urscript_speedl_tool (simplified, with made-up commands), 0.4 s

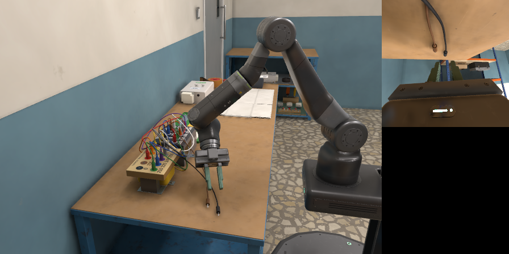R 61 567 881, 7 64 -76, 100 0 9, 26. Base. Camera 628, -1 38 93, 100 3 0

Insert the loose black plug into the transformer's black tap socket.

speedl(in_tool([-0.007, 0.002, 0.110, 0.08, 0.00, 0.06]), a=5)
rq_move(195)
set_base([0.000, 0.000, 0.000])
